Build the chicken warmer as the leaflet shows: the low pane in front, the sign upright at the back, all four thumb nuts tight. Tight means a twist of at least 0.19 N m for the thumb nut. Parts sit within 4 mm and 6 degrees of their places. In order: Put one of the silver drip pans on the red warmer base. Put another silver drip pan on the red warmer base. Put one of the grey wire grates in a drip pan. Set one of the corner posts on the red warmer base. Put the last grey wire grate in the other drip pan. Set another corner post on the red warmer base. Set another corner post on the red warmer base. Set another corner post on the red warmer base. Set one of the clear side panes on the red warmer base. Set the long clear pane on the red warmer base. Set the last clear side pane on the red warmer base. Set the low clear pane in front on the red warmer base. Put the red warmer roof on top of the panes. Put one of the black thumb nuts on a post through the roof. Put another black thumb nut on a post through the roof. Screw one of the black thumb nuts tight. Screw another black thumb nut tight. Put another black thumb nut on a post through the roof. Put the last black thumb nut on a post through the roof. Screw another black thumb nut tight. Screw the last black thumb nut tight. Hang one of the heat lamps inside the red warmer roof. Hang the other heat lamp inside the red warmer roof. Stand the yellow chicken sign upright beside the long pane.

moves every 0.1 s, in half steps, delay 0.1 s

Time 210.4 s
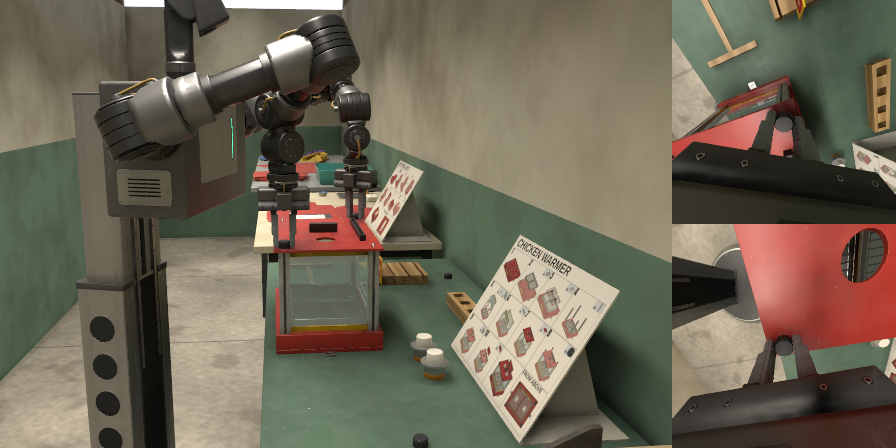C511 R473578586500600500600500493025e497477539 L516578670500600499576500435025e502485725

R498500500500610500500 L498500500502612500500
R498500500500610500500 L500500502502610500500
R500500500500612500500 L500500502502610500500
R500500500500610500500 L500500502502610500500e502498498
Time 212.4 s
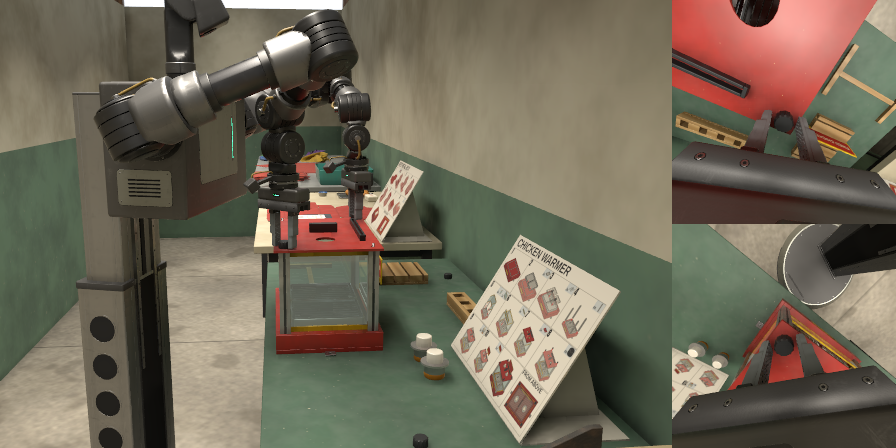C511 R474578586500600500418500557035e497475540 L516578670500600500468500595035e502488725

R498500500500454500500e498496502 L500498500500456500500e500494498
R500500500500412500500 L500500500500418500500
R500500498500392500500 L498500500500400500500
R500500498500392500500 L498500500500400500500e500496498
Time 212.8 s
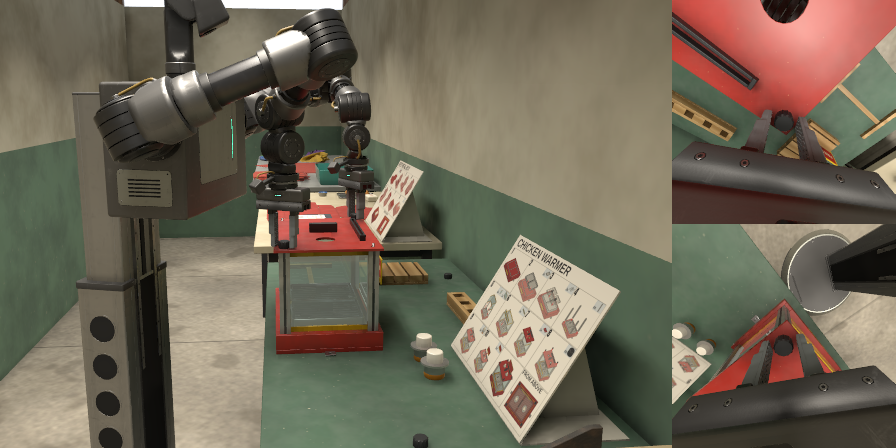C511 R473578586500600500401500517035e497475540 L516578670500600500433500575035e502487725

R500500500500390500500 L500500498500398500500
R500500500500390500500e500498500 L500500498500398500500
R500500500500390500500 L500500500500398500500
R500498500500390500500 L500500502500398500500e498494498
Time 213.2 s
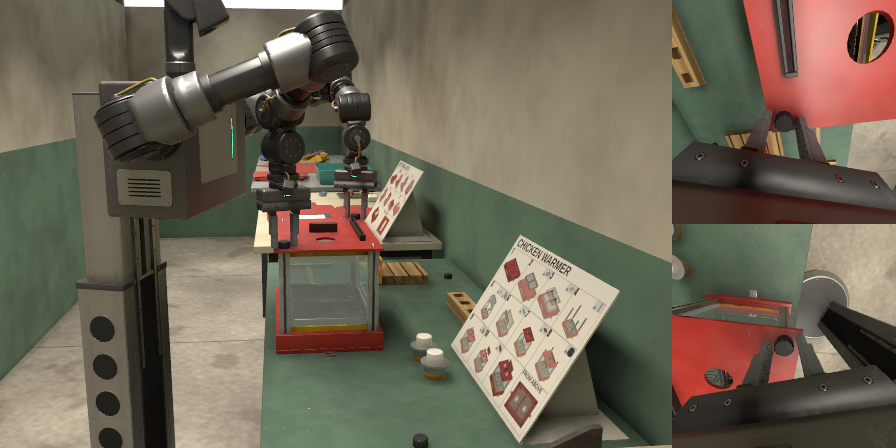C511 R474578586500600500420500440035e497475540 L516578670500600500400500508035e502487725

R498498500502390500500 L500500500500398500500
R498500500502388500500 L500498498500396498500
R500502500500390498500e502500502 L498498498500398500500
R500500500500390498500 L498500500500398500500
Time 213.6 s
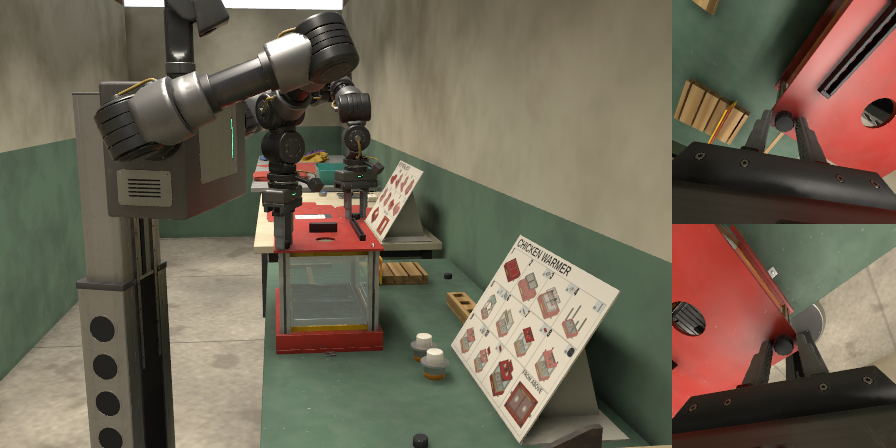C511 R473578586499600501489501401035e497476539 L516578670500600500422500437035e502486725

R500500500500390500500 L500500502500398500500
R500500500500390500500e500500500 L500500500500398500500e500496498
R500500498500390500500 L500500498500398500500
R498500498500390500500 L500500498500398500500
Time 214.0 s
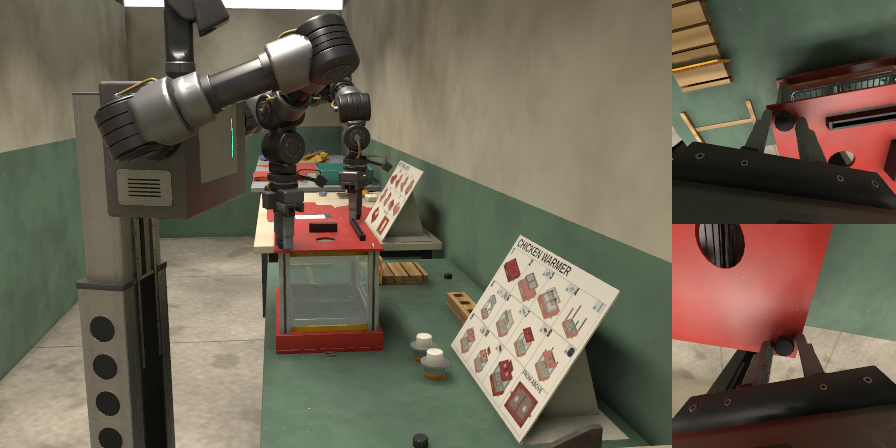C511 R473578586500600500565500424035e497476539 L516578670500600500487500401035e502486724

R498500500500390500500 L500500500500396500500e498494498
R500500500500390500500 L500500500500398500500
R500500500500390500500e500498500 L500498500500400500500
R500500500502390500500 L498498500500398500500
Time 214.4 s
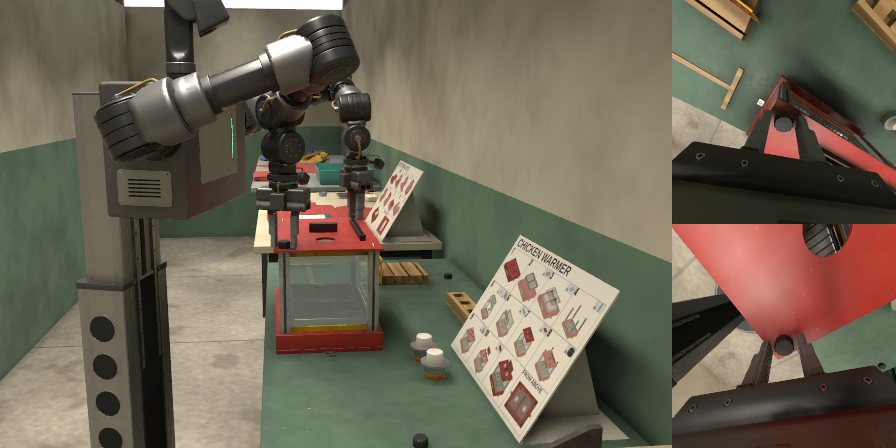C511 R473578586500600500600500496035e497477539 L516578670500600500558500419035e502485724

R500500500502388500500 L498500500500396500500
R500500500500390500500 L500500500500398500500
R500498500500390498500e499496504 L500500500500398500500e498494498
R500498500500390500500 L500500500500398500500
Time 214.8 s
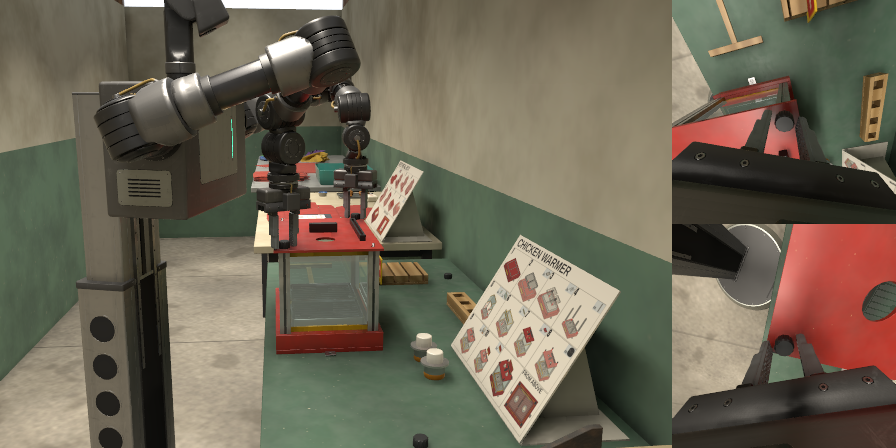C511 R473578586500600500571500571035e498477539 L516578670500600500598500482035e502486725

R500500500500390500500 L500500500500398500500
R500500500500398500500 L500500500500404500500
R500500498500432500500e498494502 L500500500500436500500
R500500500500470500465 L498500500500472500466
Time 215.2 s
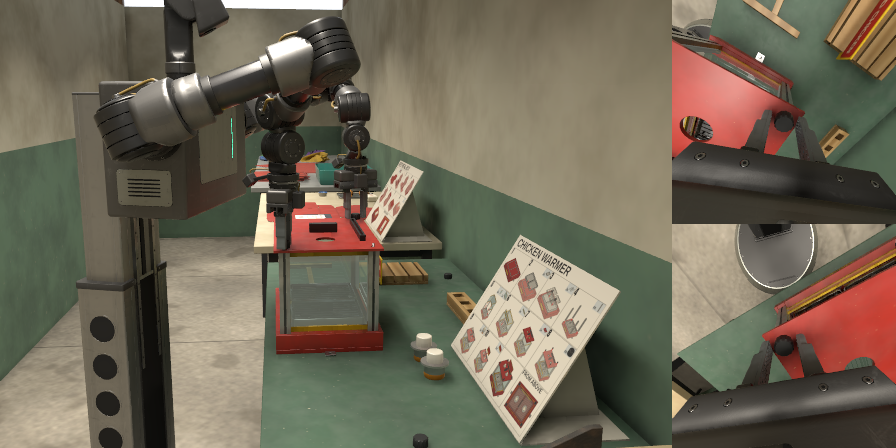C511 R473578586500600500503500600035e498477539 L516578670500600500586500551035e502486725

R498500500500488500500 L498498500500490500500
R498500500500492500500 L500498500500492500500
hold
hold
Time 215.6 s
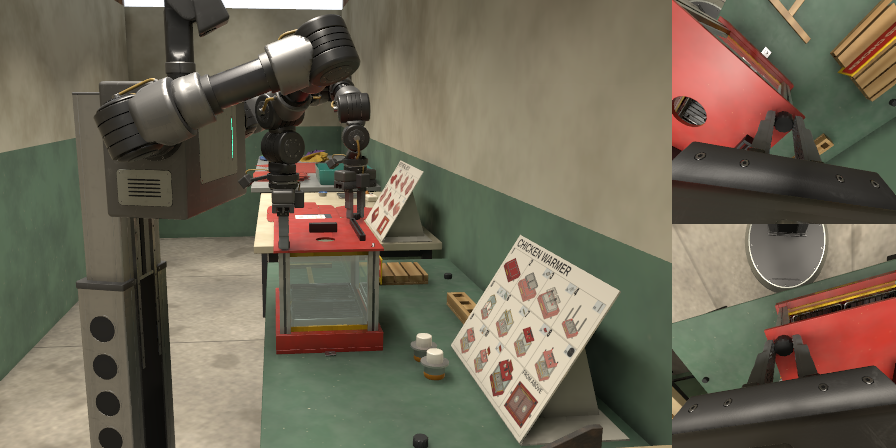C511 R473578586500600500493500600025e497477539 L516578670500600500581500559025e502486725

hold
hold
hold
R500500500500544500500 L500500500500542500500e498492498
R500500500500590500500 L500500500500582500500
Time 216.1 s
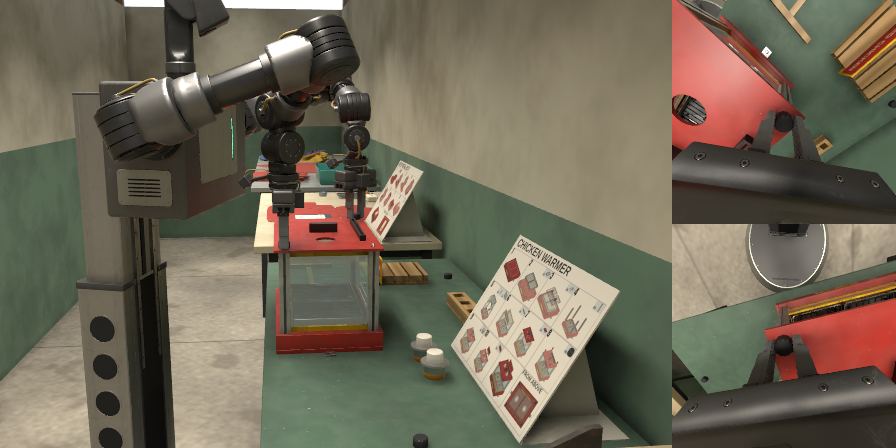C511 R473578586500600500505500600025e497477539 L516578670500600500587500548025e502485724

R500500500500608500500 L498500500500598500500
R500500500500610500500 L498500500500600500500
R500500500500610500500 L500500500500598500500e500498500
R500500500500610500500 L500500500500598500500
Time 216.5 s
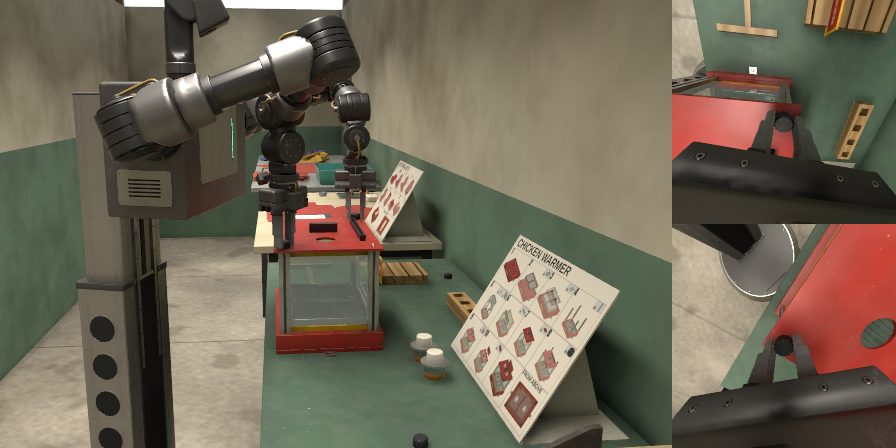C511 R473578586500600500576500565025e498477539 L516578670500600500597500478025e502486725

R498500500500608500500e497494504 L498500500502600500500
R500500500500610500500 L498500500502602500500
R500500500500612500500 L500500500500600500500
R500500500500610500500 L500500500500598500500e500498498
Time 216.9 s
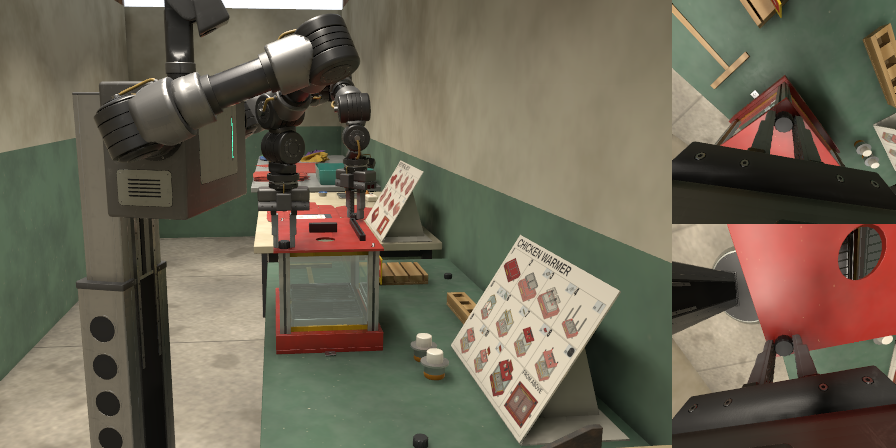C511 R473578586500600500599500489025e497477539 L516578670500600500557500418025e502486725

R498500500500610500500 L500500500502600500500
R498500500500610500500e498494502 L498500500502600500500
R500500500500610502500 L498500500502600500500
R500500500500612502500 L500500502502600500500e502500498
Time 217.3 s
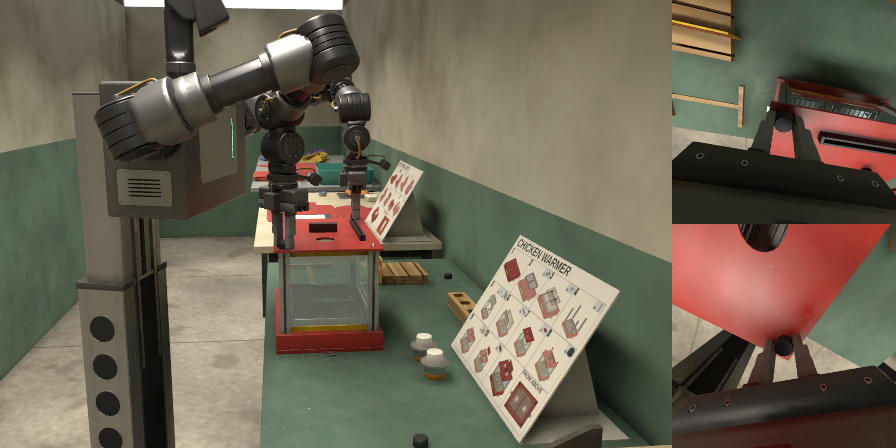C511 R473578586500600500560500420025e497476539 L516578670500600500487500401025e502486725

R498500500500610500500 L500500500502600500500
R498500500500610500500 L500500500502600500500
R500500500500610500500e498494500 L500500502500600500500e500498498
R500500500500610500500 L500500502500600500500
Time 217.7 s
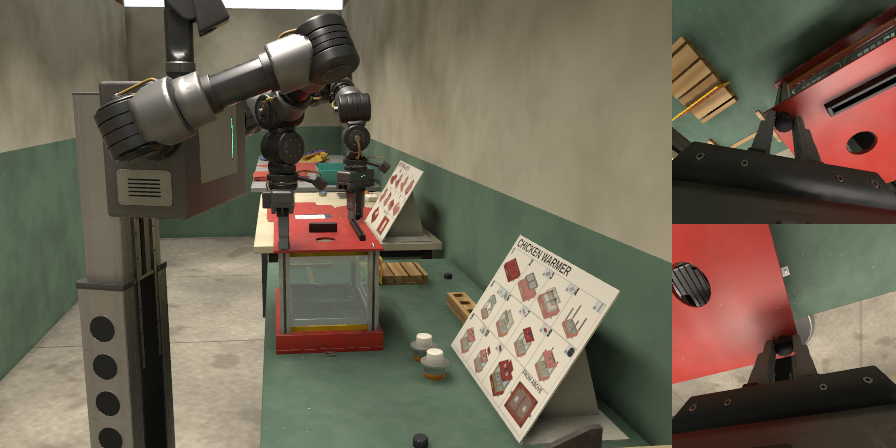C511 R473578586500600500483500402025e497476540 L516578670500600500423500436025e502486725

R498500500500608500500 L500500502502598500500
R500500500500602500500 L500500500502592500500
R500500500500564502500 L500500500500558500500
R500500500500524500500e498494500 L500500502500522500500
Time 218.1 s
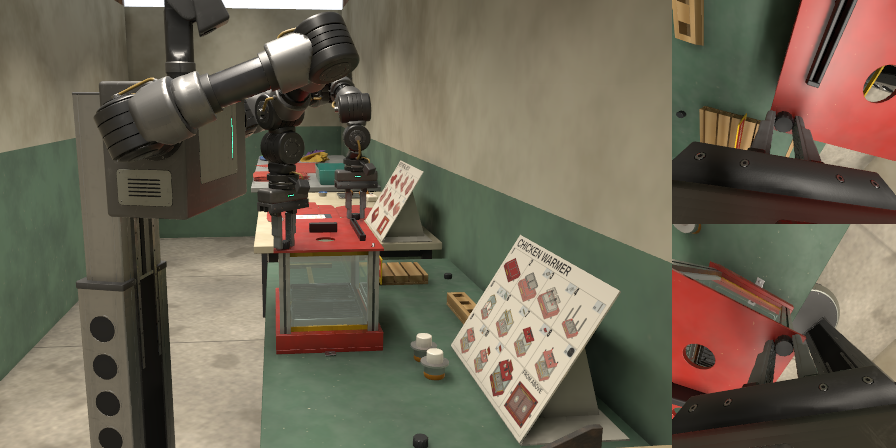C511 R473578586500600500425500434025e497476540 L516578670500600500400500491025e502487725

Le498492500
hold
hold
R500500500500532500500 L500500502500524500500
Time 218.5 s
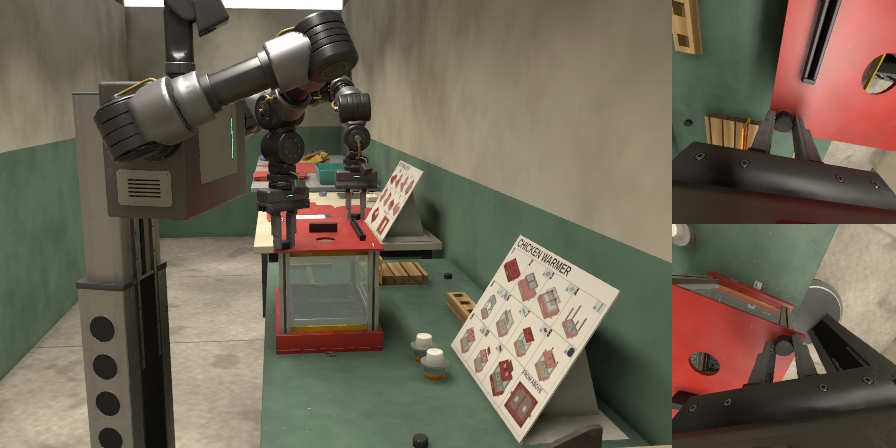C511 R473578586500600500424500435025e497475540 L516578670500600500400500493025e502486724

R500500500500562500500 L500500502500550500500
R500500500500574500500 L500500502500560500500
R500500500500568500500 L500500500500556500500
R500500500500544500500 L498500498500534500500
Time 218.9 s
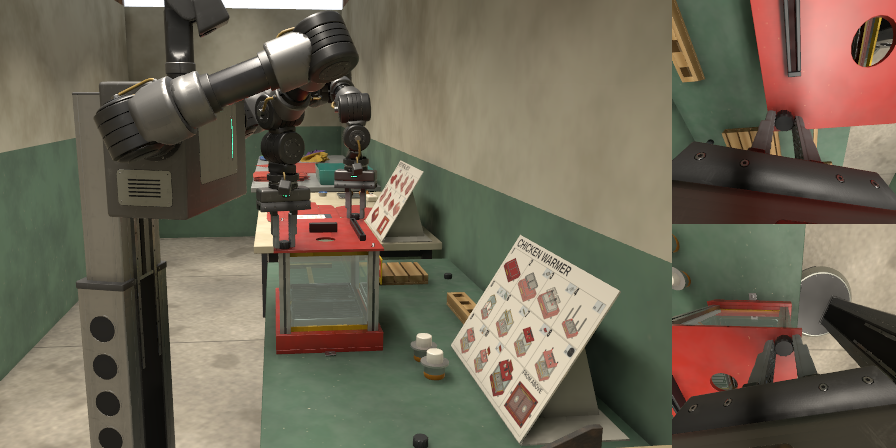C511 R473578586500600500403500477025e497476540 L516578670500600500405500531025e502487725

L498500498500514500500
hold
hold
R500500500500520500500e498494502 L498500498500520500500
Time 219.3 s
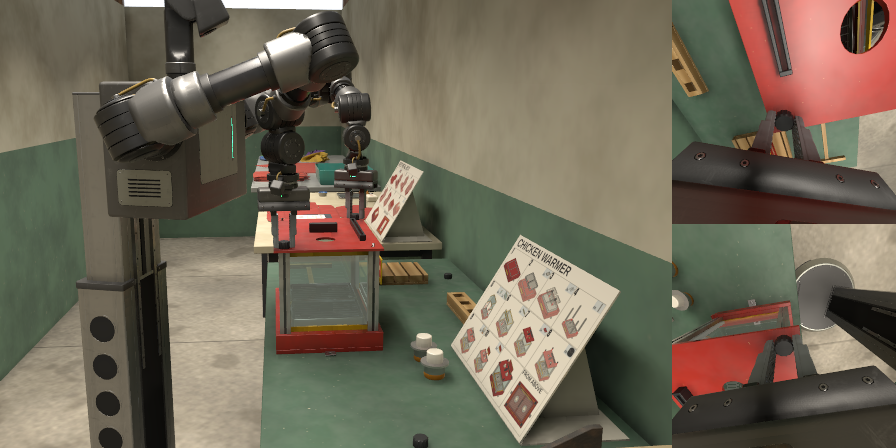C511 R473578586500600500401500484025e497476540 L516578670500600500407500536025e502487725

R500500500500536500500 L498500498500534500500
R500500500500528500500 L498500498500526500500
L498500498500512500500
hold
